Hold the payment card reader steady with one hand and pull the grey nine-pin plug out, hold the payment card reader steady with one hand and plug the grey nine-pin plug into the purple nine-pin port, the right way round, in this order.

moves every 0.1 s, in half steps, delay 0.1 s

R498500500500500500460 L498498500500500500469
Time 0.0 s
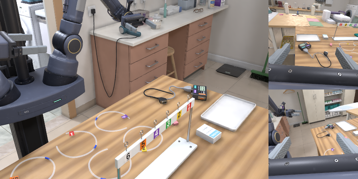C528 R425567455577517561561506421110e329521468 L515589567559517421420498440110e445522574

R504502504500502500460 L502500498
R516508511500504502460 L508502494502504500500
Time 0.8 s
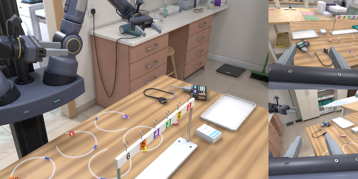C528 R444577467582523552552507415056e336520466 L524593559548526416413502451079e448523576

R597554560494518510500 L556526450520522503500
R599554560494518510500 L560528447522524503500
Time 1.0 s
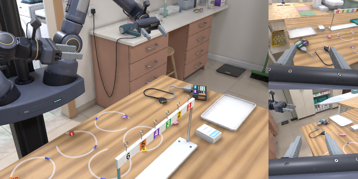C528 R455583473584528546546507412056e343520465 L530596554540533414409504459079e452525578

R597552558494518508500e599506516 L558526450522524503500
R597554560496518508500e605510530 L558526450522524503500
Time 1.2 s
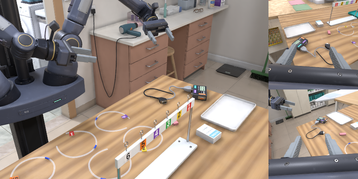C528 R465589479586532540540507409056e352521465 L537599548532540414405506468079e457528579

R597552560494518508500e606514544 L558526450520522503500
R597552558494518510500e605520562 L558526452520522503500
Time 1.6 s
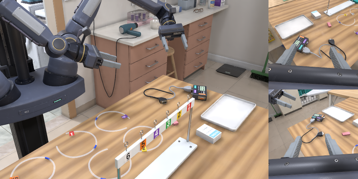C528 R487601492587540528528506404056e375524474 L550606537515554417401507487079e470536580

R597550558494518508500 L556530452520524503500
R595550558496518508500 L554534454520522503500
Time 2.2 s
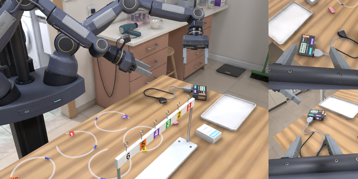C528 R519620511586550509509502400056e403541507 L568619523490572432401502515079e494559568

R578560539496514506500 L521542477510510500500
R563558529 L509540484504504500500
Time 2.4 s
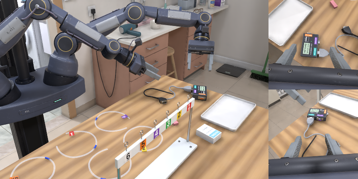C528 R528627516585553503503500400056e410552513 L572624519486576436402500521079e500569562

R547548516 L502532492
R528534507 L498520496
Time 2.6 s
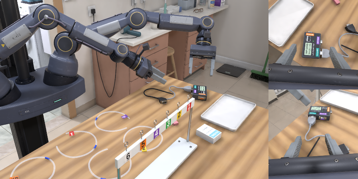C528 R535633519584554501501500400056e416561513 L573628518486577437402499522079e503575559

R514518501 L496510498
R504506502
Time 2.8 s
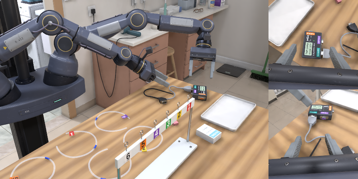C528 R538637520584554501501500400056e419566513 L573630518486576437402500522079e503576559

hold
R496498500
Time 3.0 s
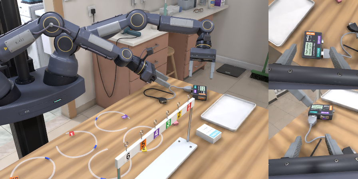C528 R538637520585553501501500400056e419568513 L573631517486576437402500522079e503576559

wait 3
R494496500 L494496500
L492496500
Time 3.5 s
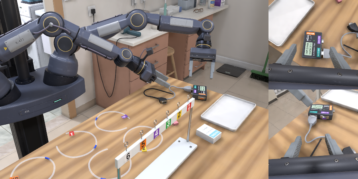C528 R538637520585553501501500400056e419568513 L573631518486576437402500522079e503576559

hold
hold
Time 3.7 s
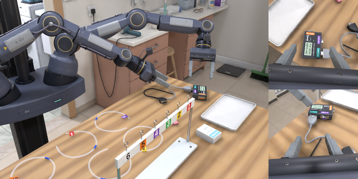C528 R538637520585553501501500400056e419567513 L573630518486576437402500522079e503575560

hold
L496504496500500500496
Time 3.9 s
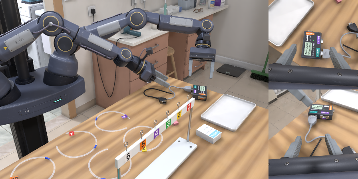C528 R538637520585553501501500400056e419567513 L573630518486576437402500521079e503575560

L496514492500500500492
L497526486
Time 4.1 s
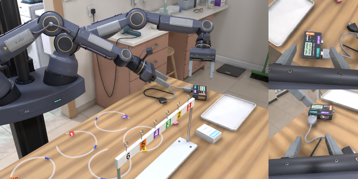C528 R538637520585553501501500400056e419567513 L573631517486576437402500521079e503575559

L497532480502502498500
L495534478
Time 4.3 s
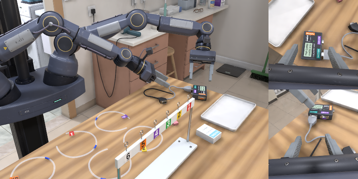C528 R538637520585553501501500400056e419567513 L573634516486576437402500522071e503577559

L493534480
L493528484
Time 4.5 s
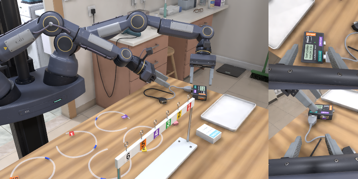C528 R538637520585553501501500400056e419567513 L573638513486577438403500522071e504578557

L494518490
L494508494
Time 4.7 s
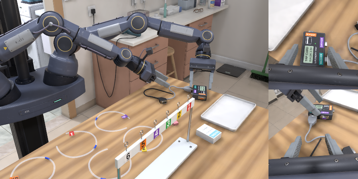C528 R538637520585553501501500400056e419567513 L572641512486577438403500522071e504579557

hold
hold
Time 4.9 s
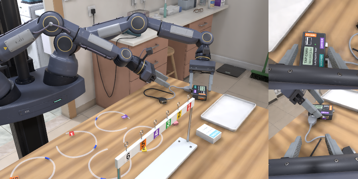C528 R538637520585553501501500400056e419567513 L572643511486577438403500522071e504579557

L498496502500500500460
L498496502500500500460
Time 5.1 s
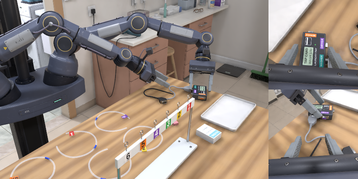C528 R538637520585553501501500400056e419567513 L572643511486577438403500522071e504579557

L496498500500500500460
hold
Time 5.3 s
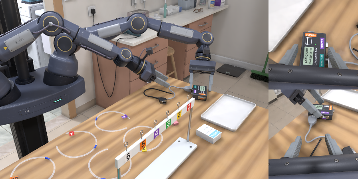C528 R538637520585553501501500400056e419567513 L572643511486577438403500522071e504579556

hold
L496496500500500500460
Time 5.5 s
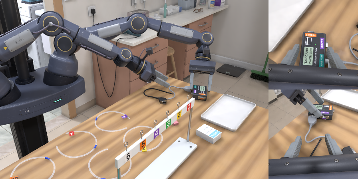C528 R538637520585553501501500400056e419567513 L572643511486577438403500523060e504579556

L496496500500498500490
L492496502498496500490
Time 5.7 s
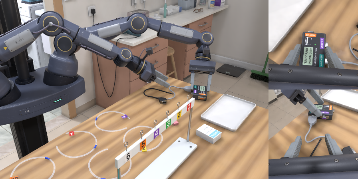C528 R538637520585553501501500400056e419567513 L572643511486577438403500523059e504579556

L484496505498492500490
L476496505500486500500
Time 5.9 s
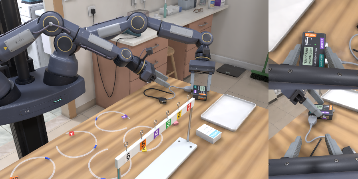C528 R538637520585553501501500400056e419567513 L572643511486577437402500521059e504578557

L470498505500482500500
L468498505500480500500
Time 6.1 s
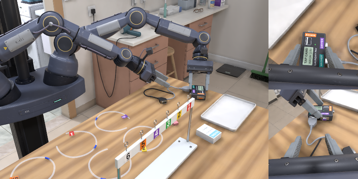C528 R538637520585553501501500400056e419567513 L570643511490577437401500516059e502572559

L470498507500482500500
L474498505500484500500
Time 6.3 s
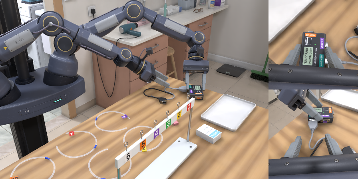C528 R538637520585553501501500400056e419567513 L567643512495577436400500509059e499565562

L480498503500488500500
L488498503
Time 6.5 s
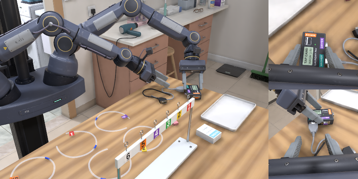C528 R538637520585553501501500400056e419567513 L564643512499577436400500503059e496561563

hold
hold
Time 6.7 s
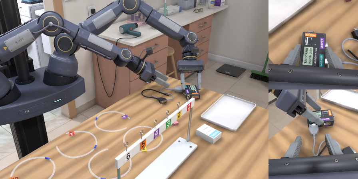C528 R538637520585553501501500400056e419567513 L563643513500577436400500500059e495559564

hold
hold
R506502502500500500496e509514488
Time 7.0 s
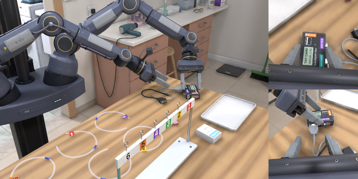C528 R538637520585553501501500400056e419567513 L563643513500577436400500500059e495559564

R516508501498500500492e515526481
R526518499e523544477
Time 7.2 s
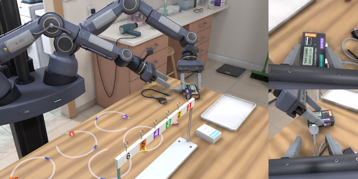C528 R539638520585553501501500400056e420568513 L563643513500577436400500500059e495559564

R536522500500502498500e529560471
R540524500e531574469
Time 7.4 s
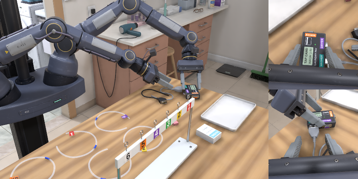C528 R542640520585553500501499400052e422572510 L563643513500577436400500500059e495559564

R538522500
R528518501
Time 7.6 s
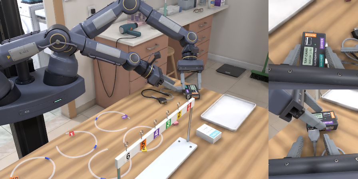C528 R547643520585553500500500400048e425580507 L563643513500577436400500500059e495559564

R520512499
R508504500
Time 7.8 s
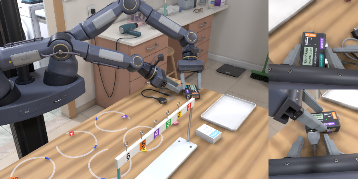C528 R551645520585553500500500400048e427588505 L563643513500577436400500500059e495559564

hold
R496496500
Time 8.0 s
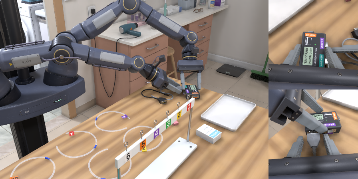C528 R552646520585553500500500400048e428592504 L563643513500577436400500500059e495559564

R496496500500500500460
R496498500500500500460
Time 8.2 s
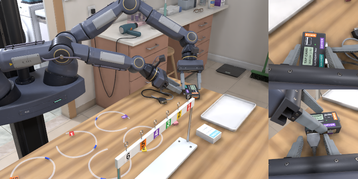C528 R552645520585553500500500400048e428592504 L563643513500577436400500500059e495559564

R494498500500500500460
R494498500500500500460
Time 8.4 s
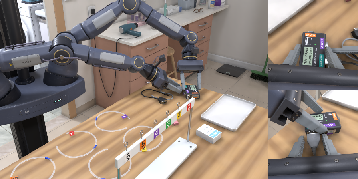C528 R552646520585553500500500400035e428592504 L563643513500577436400500500059e495559564

R496496502500500498469
hold
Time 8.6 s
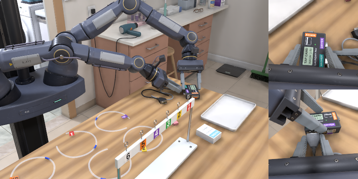C528 R551646520585553500500500400030e428592504 L563643513500577436400500500059e495559564

hold
hold
hold
